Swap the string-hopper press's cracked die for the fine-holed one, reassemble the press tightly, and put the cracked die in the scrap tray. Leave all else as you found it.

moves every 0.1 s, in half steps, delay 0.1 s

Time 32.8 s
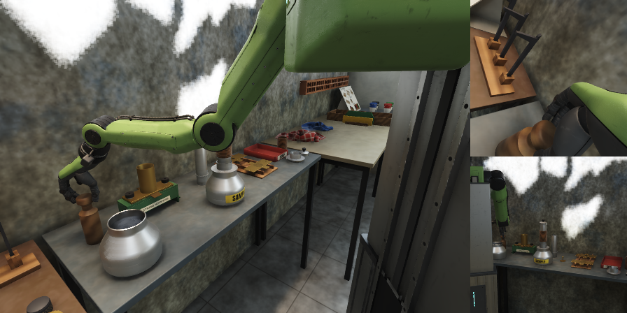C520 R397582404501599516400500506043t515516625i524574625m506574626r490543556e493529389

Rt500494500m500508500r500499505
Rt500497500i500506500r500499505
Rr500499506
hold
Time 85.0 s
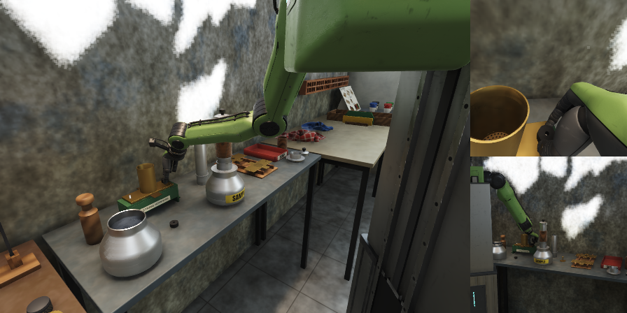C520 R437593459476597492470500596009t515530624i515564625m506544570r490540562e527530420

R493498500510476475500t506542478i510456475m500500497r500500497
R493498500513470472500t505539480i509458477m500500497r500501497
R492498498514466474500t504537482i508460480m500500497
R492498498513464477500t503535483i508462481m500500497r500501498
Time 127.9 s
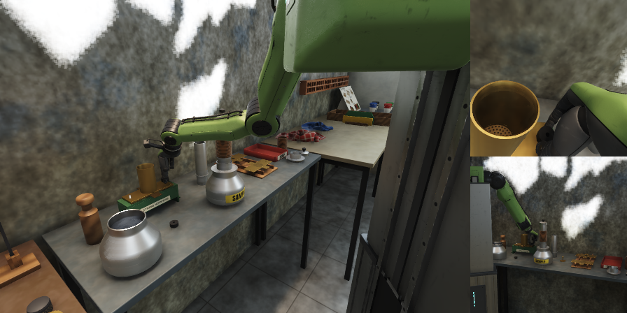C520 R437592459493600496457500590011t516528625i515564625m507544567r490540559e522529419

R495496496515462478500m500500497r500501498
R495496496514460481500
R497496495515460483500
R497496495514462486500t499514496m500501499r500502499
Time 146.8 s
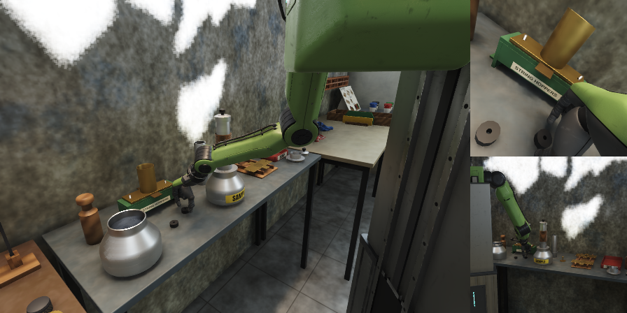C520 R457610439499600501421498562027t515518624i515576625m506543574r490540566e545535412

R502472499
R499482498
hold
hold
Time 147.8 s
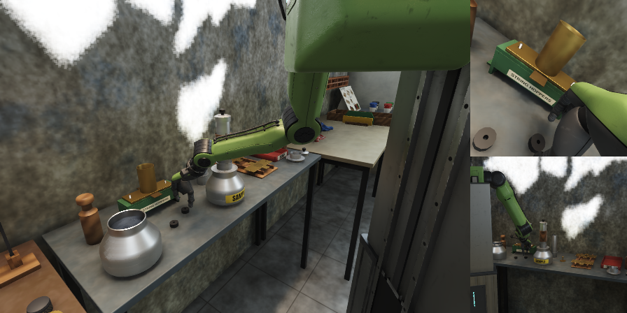C520 R458605439499600502422498563054t514503625i515594623m505549591r490540576e547534414

Rt499470484i505527486m500573508r498587520
Rt499484488
Rt501494494i501509493m500518492
Rt502498497i501507495m500516492r501509494
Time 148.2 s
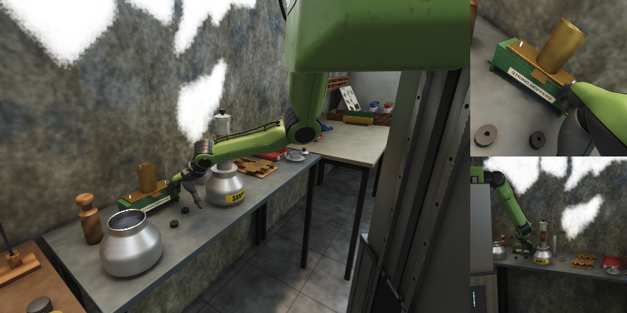C520 R459606439500600502422499563096t513466609i521625610m504618614r487622610e548534414

R489492505t502504503i500499502m499504501r500497503
R486476507502500503500t501512509i500491508m499495507r500489509
R479456509504504502500t500512510i500489509m499492508r500489509
R478430510504508502500t500511507i500488508m500491507r500488508
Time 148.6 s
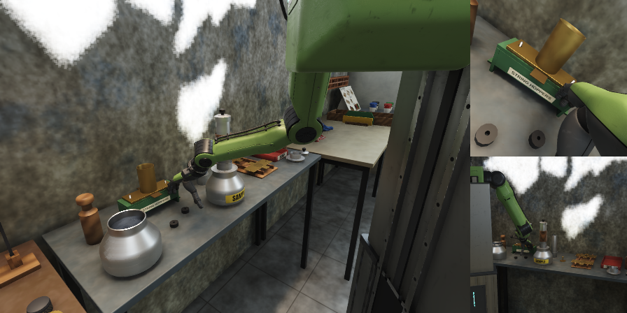C520 R458604439499600502422498563096t515468610i521623612m504617617r487624611e548533414

R478406507506512501500t500506504i500489507m500489505r500487507
R481386508507514500500t500504502i500490506m500488503r500488505
R483378504507516500500t500504502i500489505m500489501r500489503
R479374504508518502500t500507504i500488503m500488501r500490501
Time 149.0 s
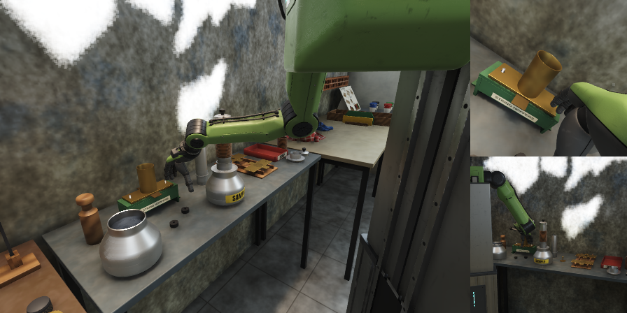C520 R454583441499600507429494570096t515480619i521607623m504603625r487606621e546529422

R468384506507520500500t500508504i500490501m500494500
R436434516502514499500t500510504i500495500m500495500r500495500
R404490522495506496500t500512503i500496500r500495500
R397520518491498497500
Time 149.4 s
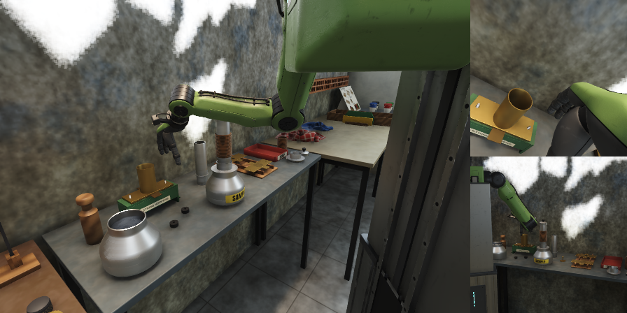C520 R447564443499599510437492577092t515488623i521596625m504594625r487597621e536528424

R409522507492494498500t500507500
R438518500494494499500t500505500
R462510496496496501500t499500500
R482506498t500505501i500496500m500498500
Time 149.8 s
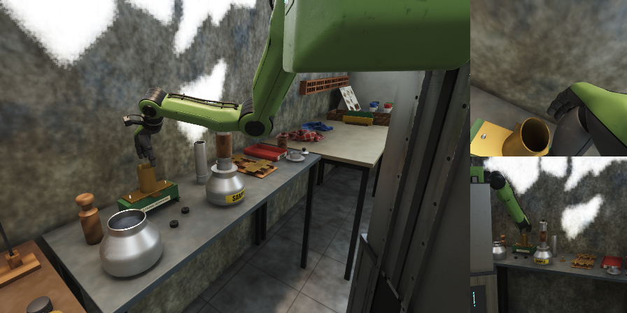C520 R427569445502600504435498576079t515499624i521593626m504593625r487594621e516529416

R493502500t500501500i501500500m500500501
Ri500501500
Rm500501500
hold
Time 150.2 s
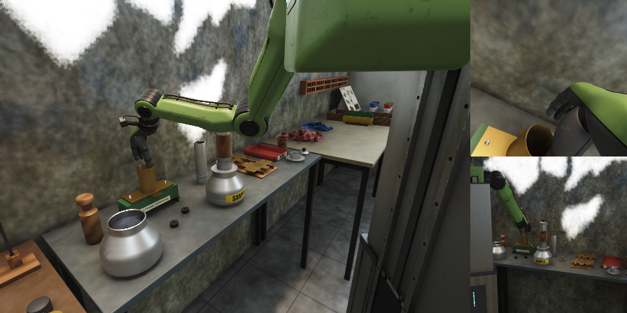C520 R425569444501600503434499575077t515501625i521592626m504593626r487594621e515529416

hold
hold
R502500499
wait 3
R501512502
R501526502498500501500
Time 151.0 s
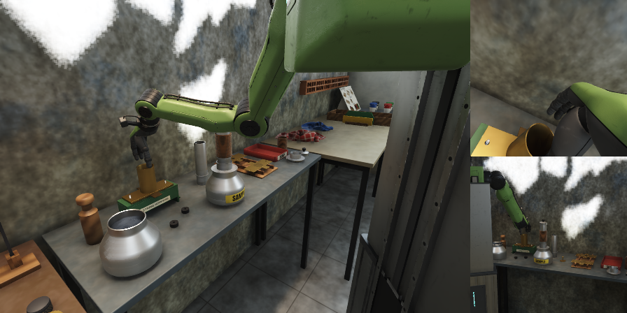C520 R426570444501600503434498575078t515500624i521593626m504593625r487594621e515529416

R502540499497498499500
R502542499
R502536499498498501500
R500526500
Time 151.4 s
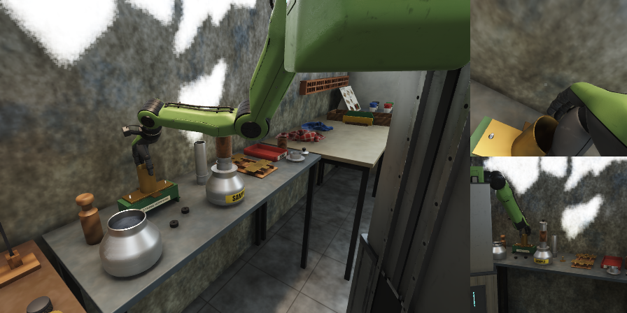C520 R426577444501600502434500575078t515500624i521593626m504593625r487594621e515530414

R500518500498500501500
R500512500
R500506500
hold
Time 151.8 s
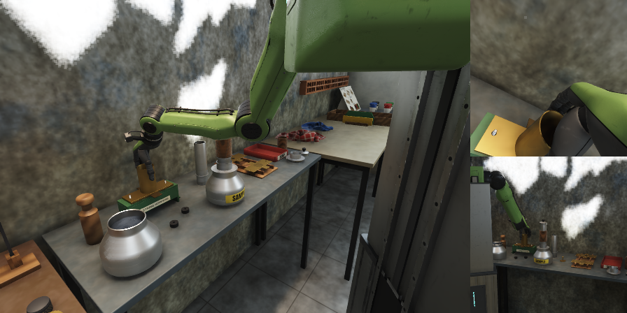C520 R426581444501600501433500575078t515500624i521593626m504593625r487594621e516531414

hold
Rt500508500i500493500m500492500r500491500
Rt500512500i500489500m500488500r500488500
Rt500511500i500490500m500488500r500488500
Rt500510500i500489500m500488500r500488500
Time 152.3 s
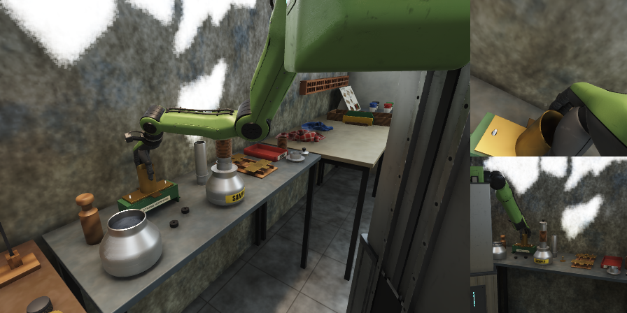C520 R426581444501600501433500575061t515509625i521585626m504584625r487584621e516531414

Rt500510500i500489500m500488500r500488500
Rt500498500i500495500m500499500r500496500
Rt501512499i500495499m500497499
Rt502527495i500488498m500494498
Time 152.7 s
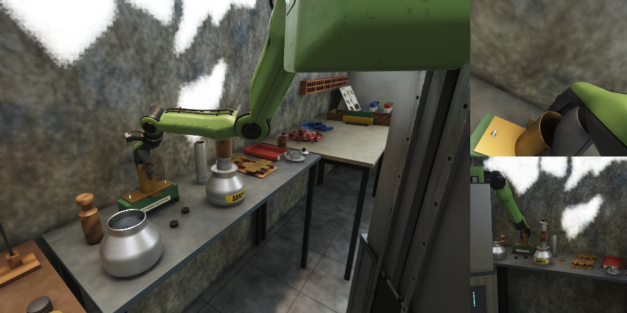C520 R426581445501600501433500575053t515511625i521579626m504579626r487574622e516531414

Rt503537491i500482496m500490497
hold
Rt503536490i499477495m501485496r500496500
hold
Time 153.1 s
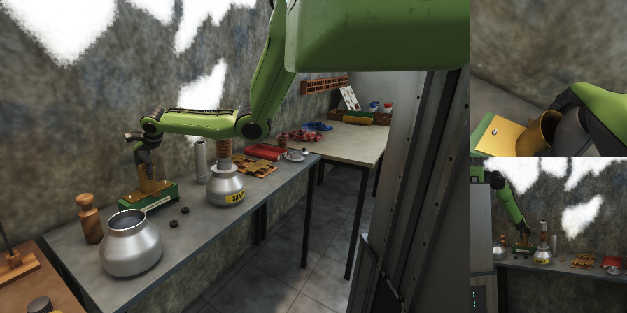C520 R426581444501600501433500575049t515515624i522579626m503579625r487574622e516531414

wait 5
R497500499
hold
hold
R498496501
R501490502
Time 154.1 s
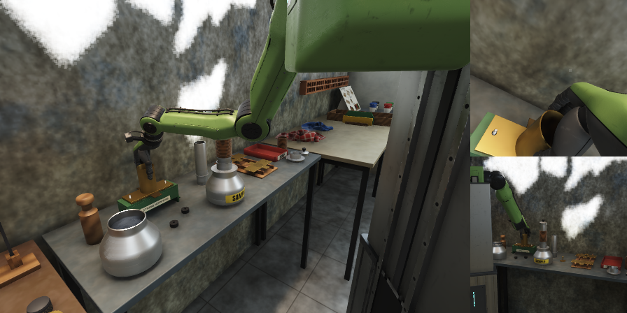C520 R426581444501600501433500575049t515514624i522579626m504579625r487571622e516531413

R501482502503500501500
R500472500
R501468497503500501500
R499466496
